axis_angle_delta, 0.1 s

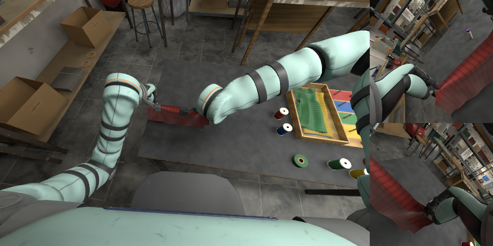R 419 -52 147, 0 0 -100, 100 -10 0, 0, tips 12 33 103, 19 40 105, 5 44 103. L 437 144 150, 0 -1 -100, -100 10 0, 0, tips 9 -38 102, 18 -39 104, 1 -44 104. Base. Camera 141 4 582, 44 3 -90, 5 -100 -1

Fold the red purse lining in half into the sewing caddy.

right position: 1.5 -0.2 2.8; rotation: -0.93 0.33 0.16 0.2; thumb: 0.5 3.0 -1.6; index: -0.5 -2.5 -1.5; middle: 0.0 -0.8 -0.4
left position: 1.5 0.0 2.8; rotation: 0.93 -0.10 0.35 0.3; thumb: 0.9 -2.7 -1.7; index: -0.5 2.3 -1.4; middle: 0.3 0.9 -0.5
base: 0.0 0.0 0.0
